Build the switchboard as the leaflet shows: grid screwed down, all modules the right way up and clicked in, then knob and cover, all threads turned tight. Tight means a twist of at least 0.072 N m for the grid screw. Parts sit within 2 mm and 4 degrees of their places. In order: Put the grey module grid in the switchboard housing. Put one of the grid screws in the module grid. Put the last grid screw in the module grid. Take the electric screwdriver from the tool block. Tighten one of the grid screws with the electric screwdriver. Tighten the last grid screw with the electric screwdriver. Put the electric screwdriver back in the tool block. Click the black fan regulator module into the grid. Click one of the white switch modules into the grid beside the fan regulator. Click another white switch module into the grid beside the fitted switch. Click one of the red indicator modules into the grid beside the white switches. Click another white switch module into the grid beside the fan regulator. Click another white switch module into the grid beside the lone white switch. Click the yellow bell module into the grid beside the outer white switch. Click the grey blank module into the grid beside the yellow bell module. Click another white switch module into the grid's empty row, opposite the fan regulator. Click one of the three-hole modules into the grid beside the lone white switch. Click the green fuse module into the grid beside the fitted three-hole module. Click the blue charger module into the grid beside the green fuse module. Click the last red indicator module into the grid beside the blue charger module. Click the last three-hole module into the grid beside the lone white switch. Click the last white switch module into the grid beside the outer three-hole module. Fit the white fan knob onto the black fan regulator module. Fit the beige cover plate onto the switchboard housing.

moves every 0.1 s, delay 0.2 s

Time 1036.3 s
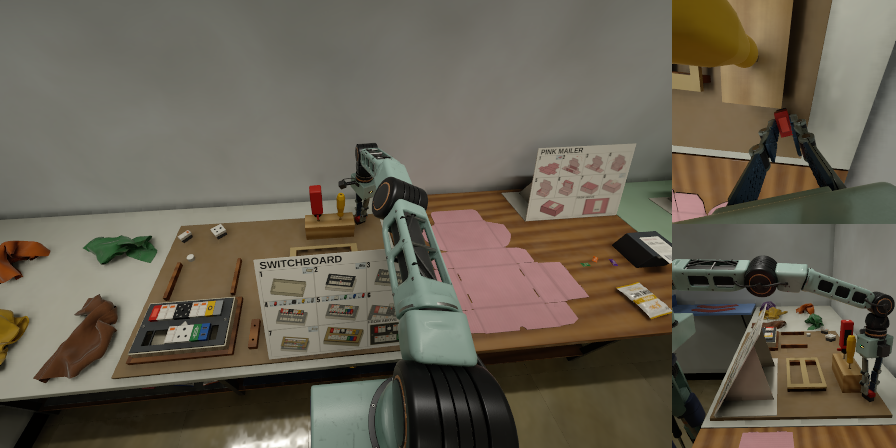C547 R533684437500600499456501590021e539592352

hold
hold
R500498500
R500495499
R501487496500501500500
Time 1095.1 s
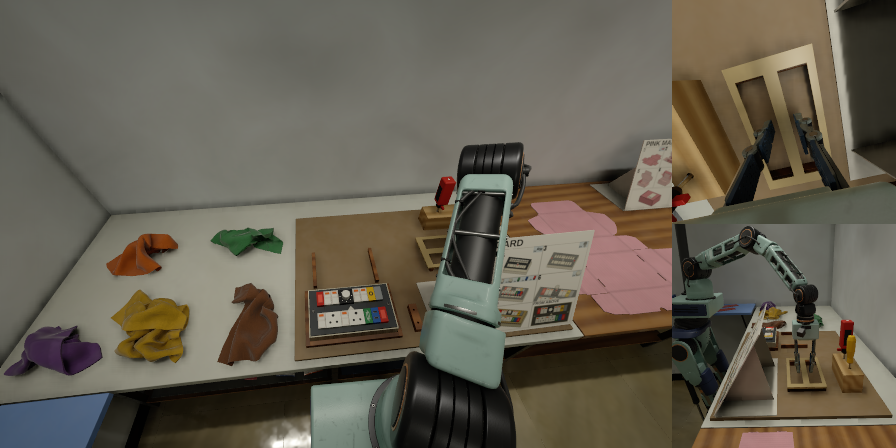C547 R621683395500600500509500400036e571564341

hold
R500500500500500500475
hold
hold
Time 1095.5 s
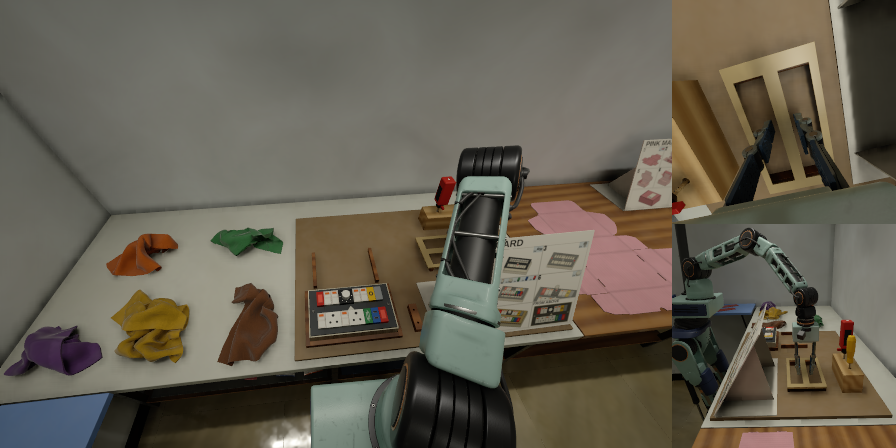C547 R621685396500600500509500400036e571566341

hold
hold
hold
hold
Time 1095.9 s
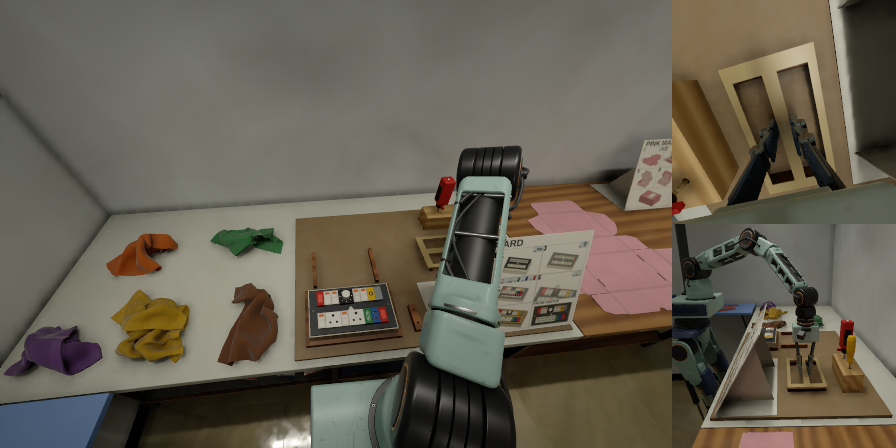C547 R621685396500600500509500400021e571566341

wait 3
R500498500
R499495499
R492489498
R483484497
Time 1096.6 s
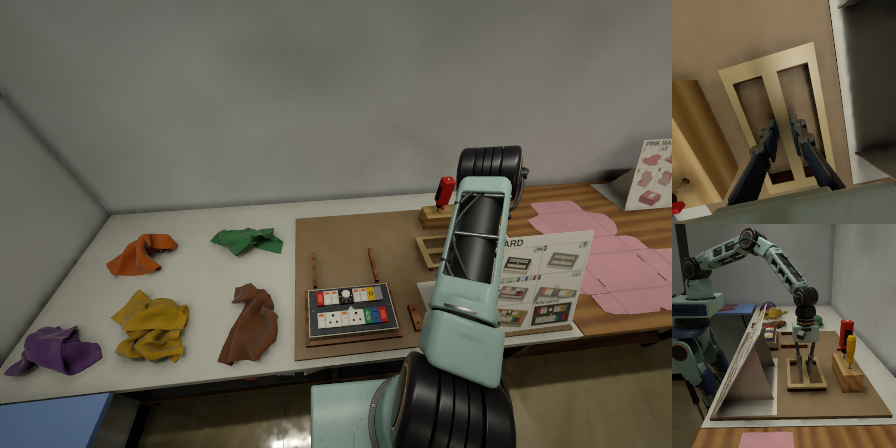C547 R621685395500600500509500400021e571566341

R466484495
R452489492
R442491490
R439492490
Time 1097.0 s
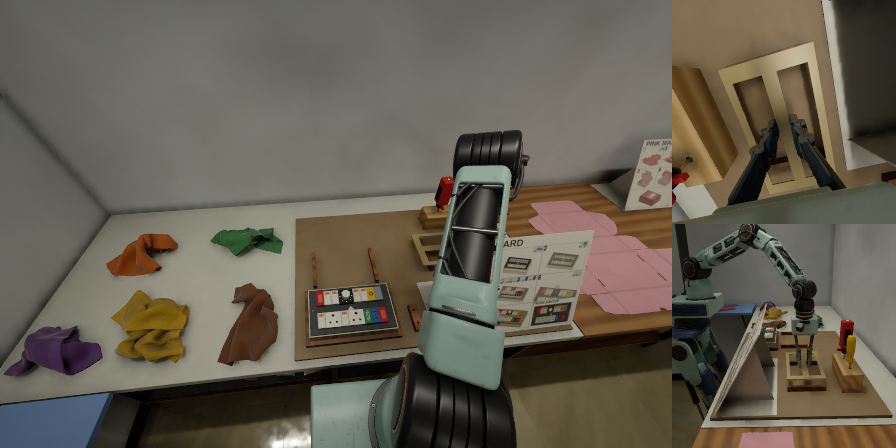C547 R613679394500600501509501400021e565557340

R439493490
R441494490
R440494490
R440493488
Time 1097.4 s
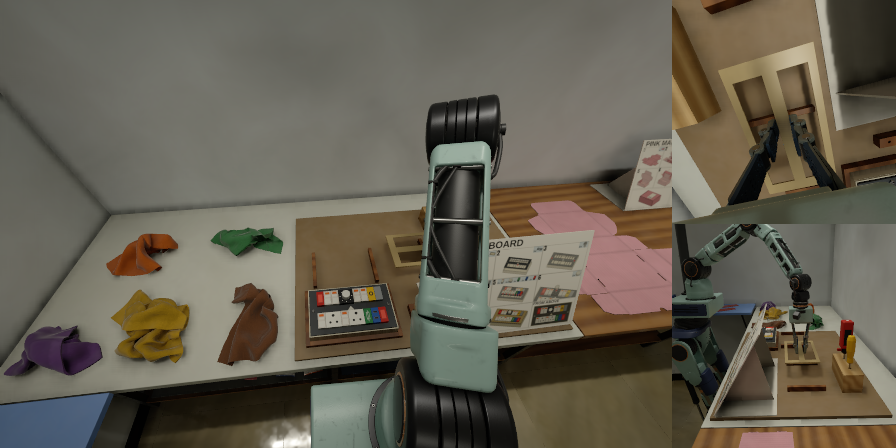C547 R587675390501600501509500400021e549545337

R445493482
R449493474
R456493464
R461493456499500501500
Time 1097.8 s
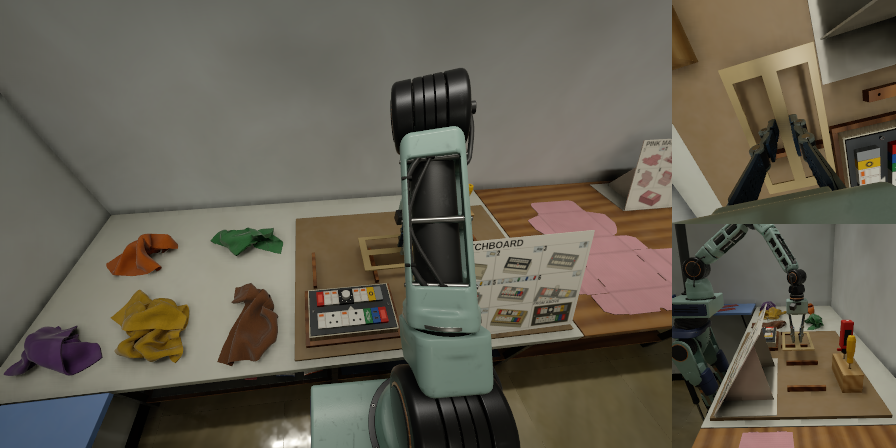C547 R561673384501600500509500400021e534536332

R463494452
R463494451
R462494450
R463494451
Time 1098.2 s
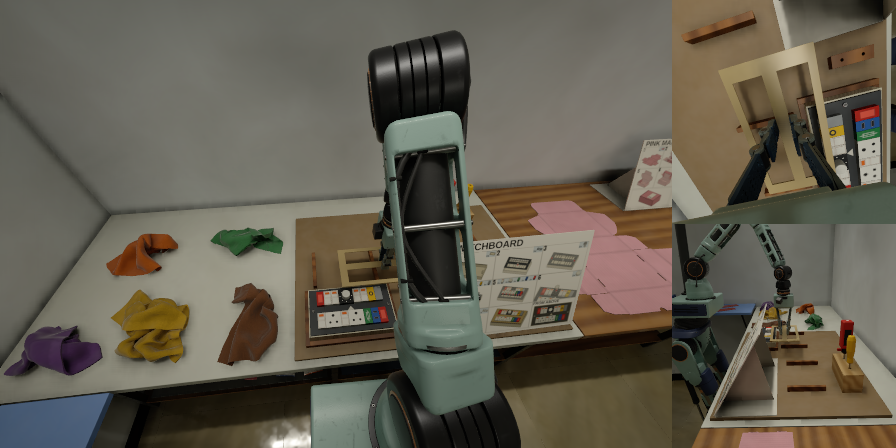C547 R545670369500600501509501400021e525525321

R467496456
R471501461
R480510473
R490516487
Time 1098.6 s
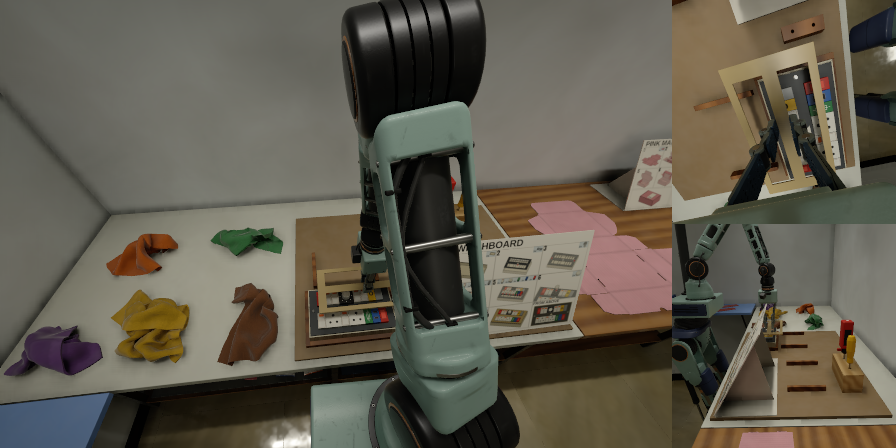C547 R527667346500600501509501400021e518517308

R496514496
R499507499
R500502500
hold
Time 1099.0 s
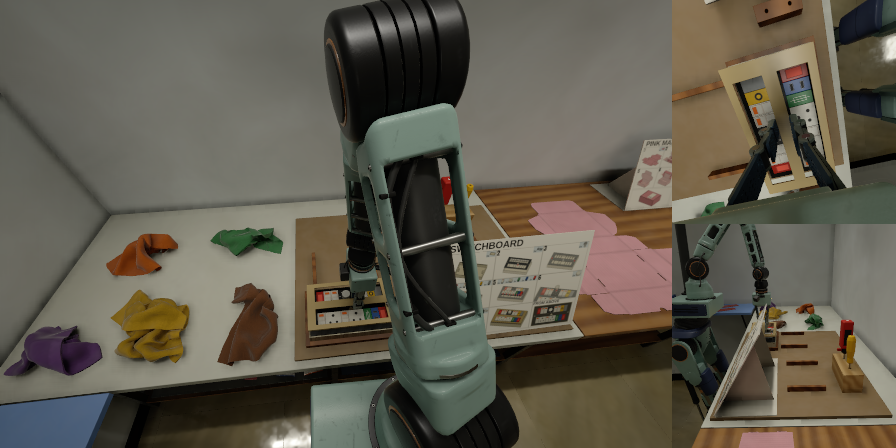C547 R521672338500600500509500400021e516519309

hold
hold
hold
R502502500
R504505500500500501500
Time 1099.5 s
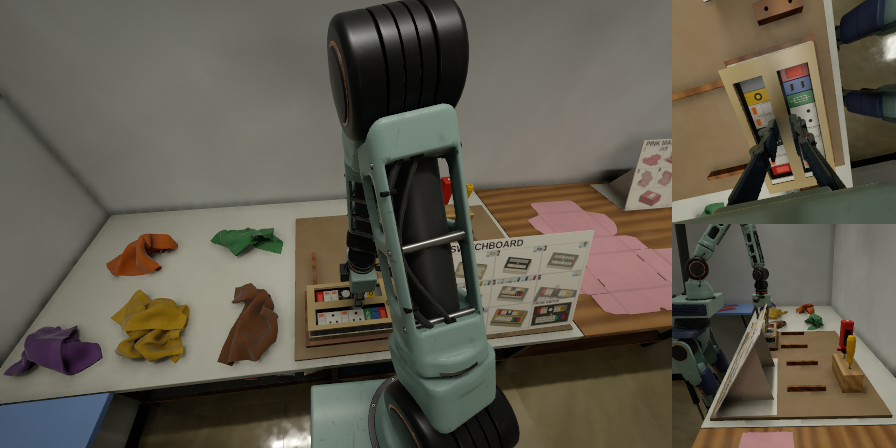C547 R521673338500600500509500400021e517519310

R503507500
R501506500
R500503500
hold
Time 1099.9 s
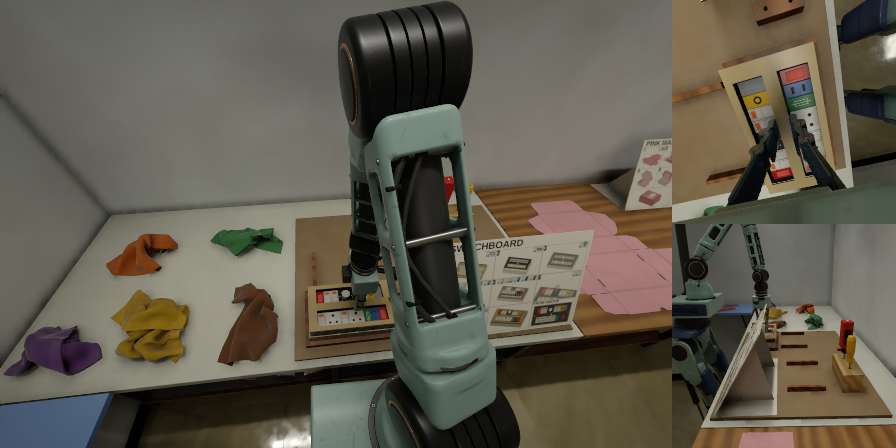C547 R522675338499600500509500400021e519520312

hold
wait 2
R500501500
hold
R500501500500501500510
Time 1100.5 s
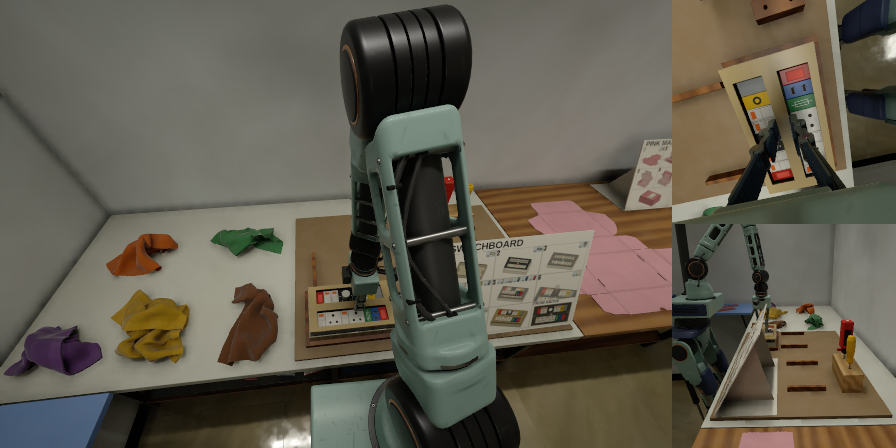C547 R522676338499600500509500400021e519521313

R500500500500501500505
R500500500500500500500
hold
R500500499
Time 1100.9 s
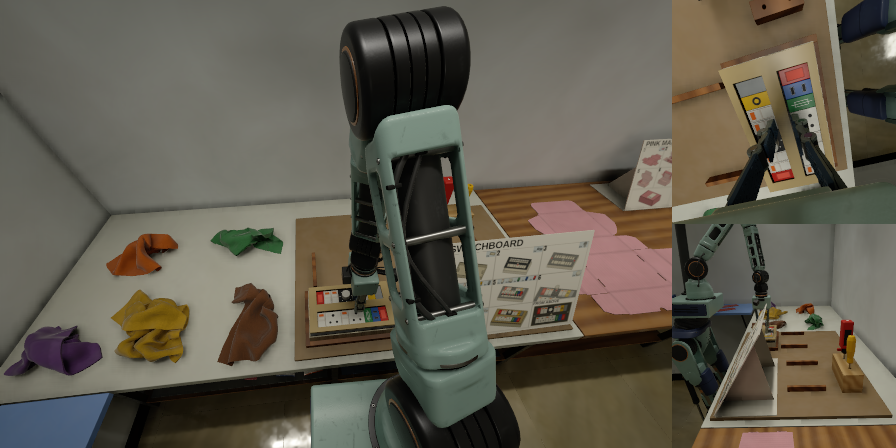C547 R522676338499600500509500400026e519521314

R500500497
R501501497
R501501497
R500501497
R500501497
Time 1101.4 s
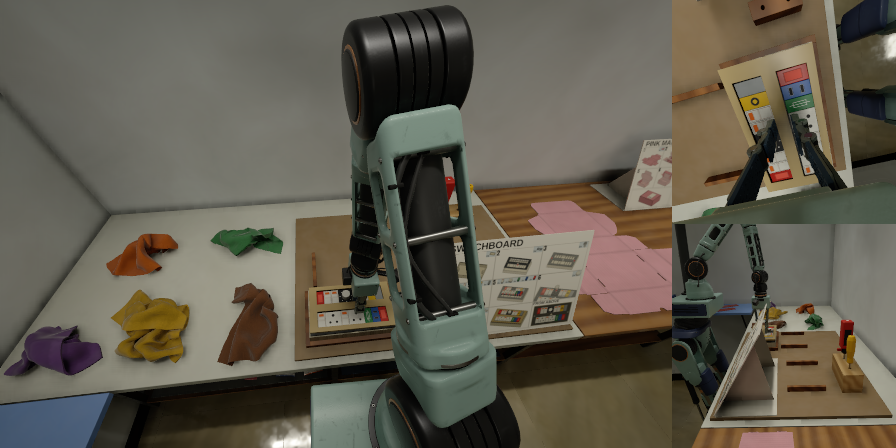C547 R523676337499600500509500400026e520521314

R500501497
R500501497
hold
hold
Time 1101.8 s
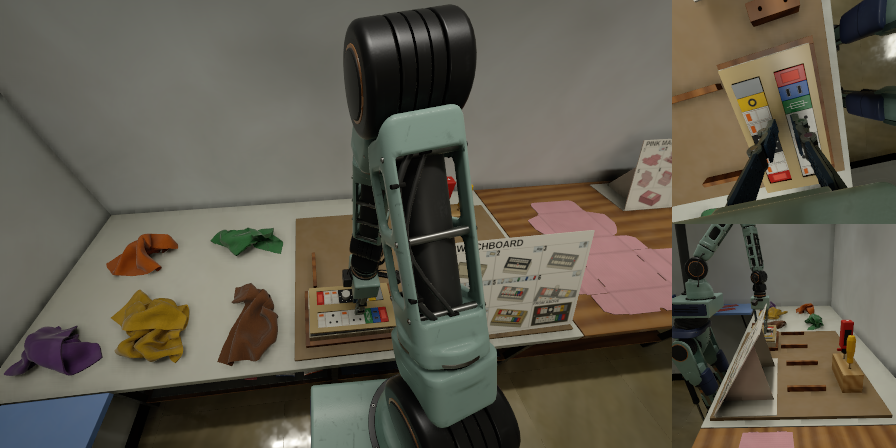C547 R523676336499600500509500400026e520521313

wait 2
R500496501500500500540
R499492504500500499540
R499494504500500499540
R499498502500500500540
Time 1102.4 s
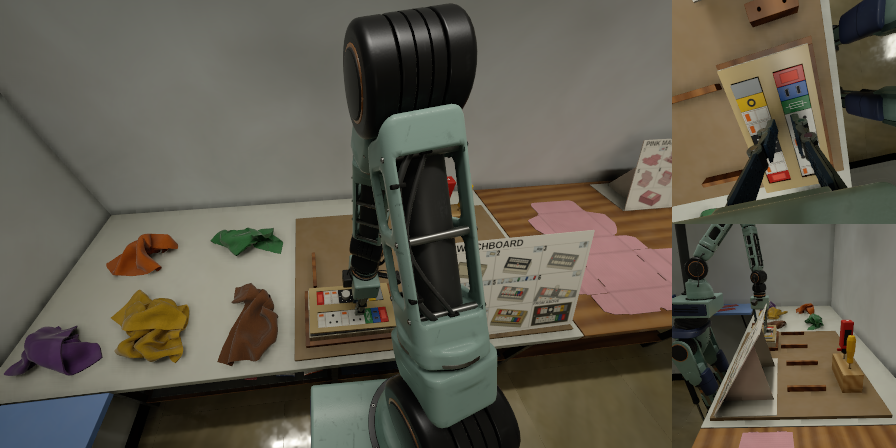C547 R523675336499600500509500400028e520520312

R500500501500500500540
R500500500500500500540
R500503500500500500540
R500506500500500500529
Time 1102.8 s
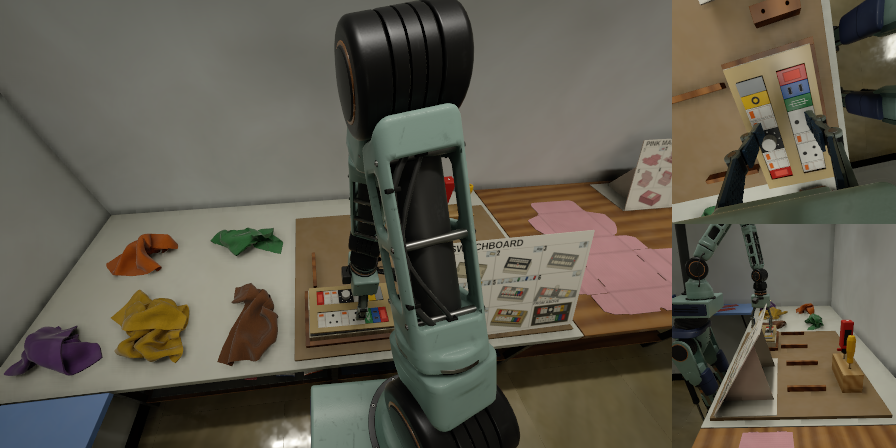C547 R522674337500600500509500400073e518519311

R500508501
R500508500
R500506500
hold
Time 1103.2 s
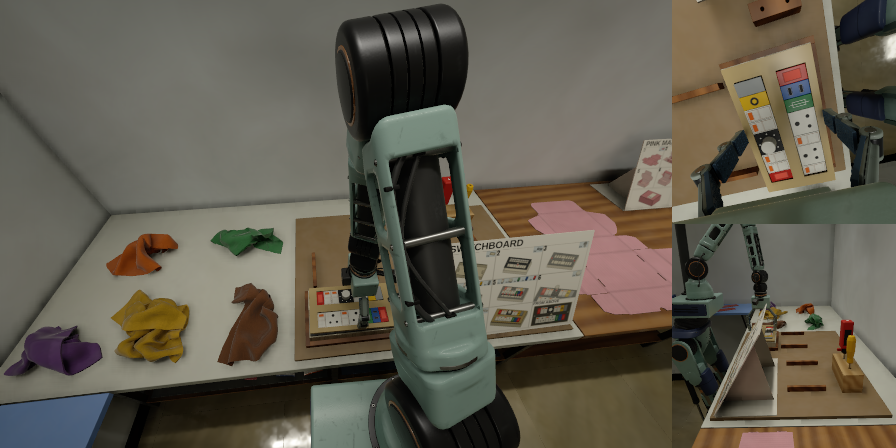C547 R522676337500600500509500400123e518521313

hold
hold
R496501500
R491501500
R481501499
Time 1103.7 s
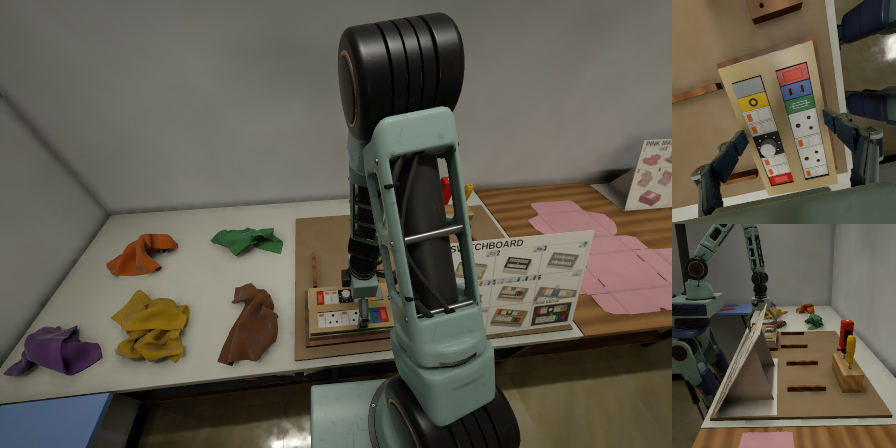C547 R522678337500600500509500400123e519522315

R473500498
R469501497
R470501497
R479503498
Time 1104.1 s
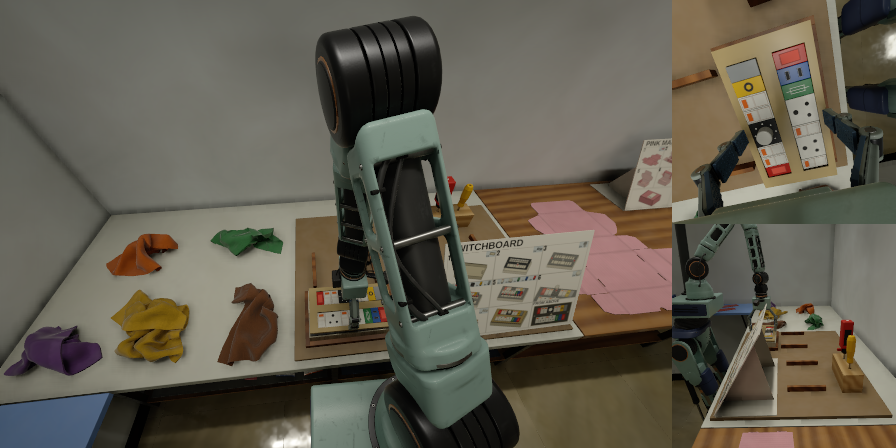C547 R515678336500600500509500400123e513523313

R489504499
R497503500
hold
hold
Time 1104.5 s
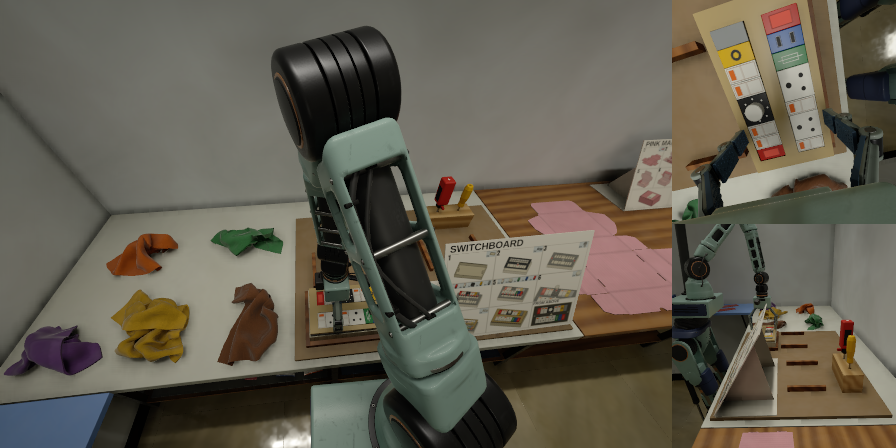C547 R506679336500600500509500400123e505524311

hold
R500501500
R500502500
R500502500
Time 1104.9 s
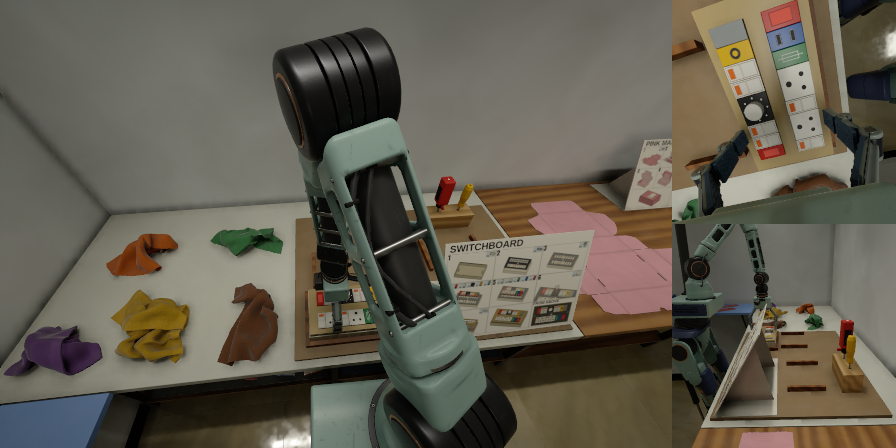C547 R505679336500600500509500400123e505524312

R500502500
R499503500
R498503500
R496502500
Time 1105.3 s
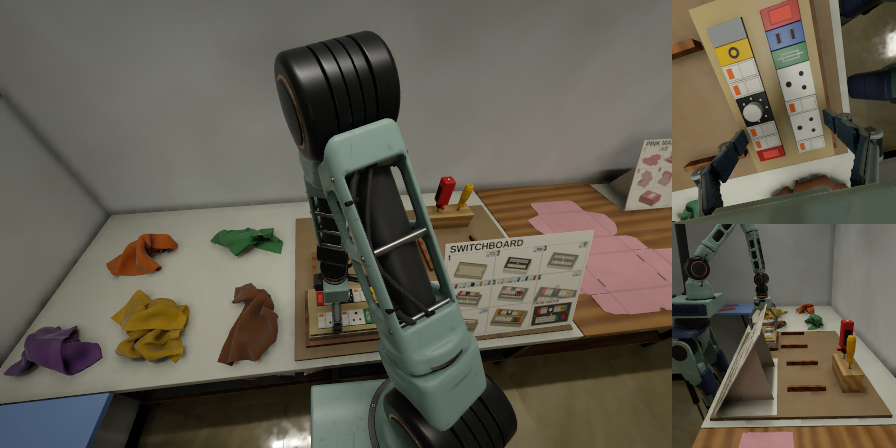C547 R505680335500600500509500400123e506525312

R495502500
R497502501
R499502502
R500502503
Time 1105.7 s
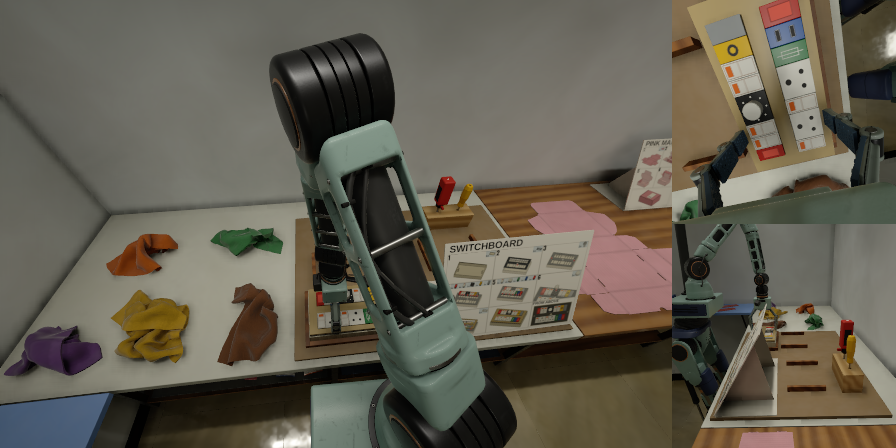C547 R504681336500600500509500400123e504525312

R500502504
R500502501
R500502498
R500502497
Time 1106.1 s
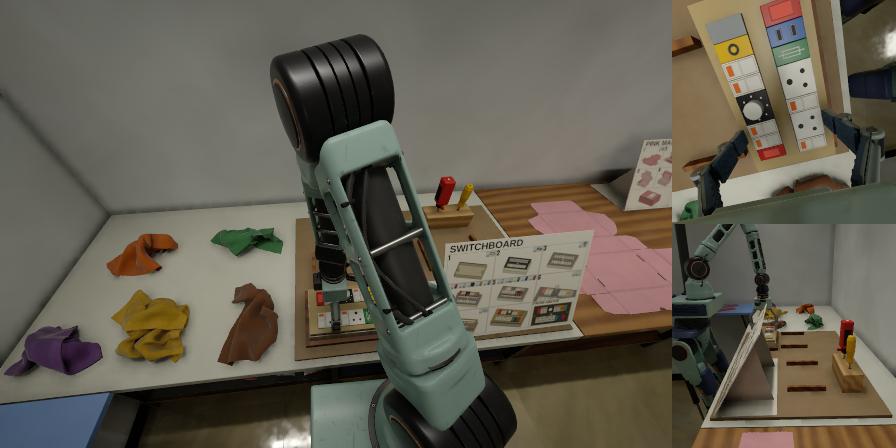C547 R505681336500600499509499400124e504526313

R500502496
R500502496
R501502496
R502502499
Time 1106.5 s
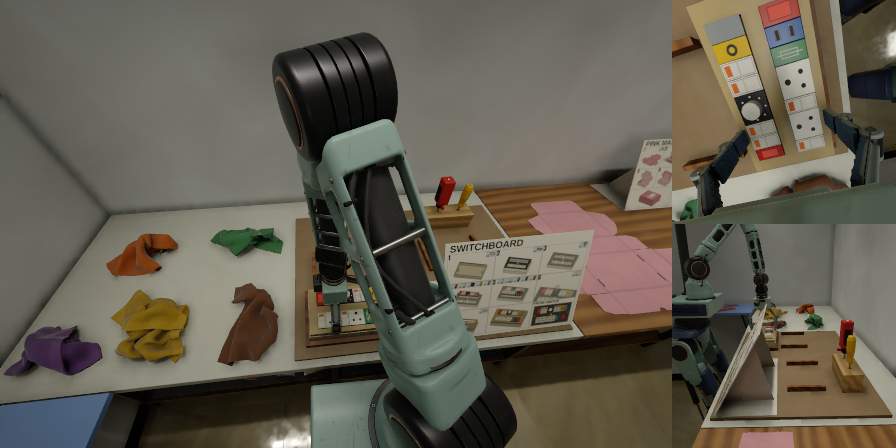C547 R505681335500600500509500400123e505525313

R503502502
hold
hold
hold
